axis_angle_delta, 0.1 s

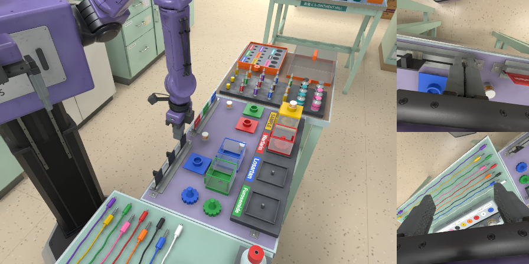R 355 -47 410, 0 0 -100, 0 100 0, 94. L 275 347 65, -7 -3 -100, -44 90 0, 7. Base. Camera 840 -46 704, -56 48 -68, 65 76 0

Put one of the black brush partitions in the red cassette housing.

right position: 0.0 0.0 0.0
left position: 0.0 0.0 0.1; gripper: 0.0
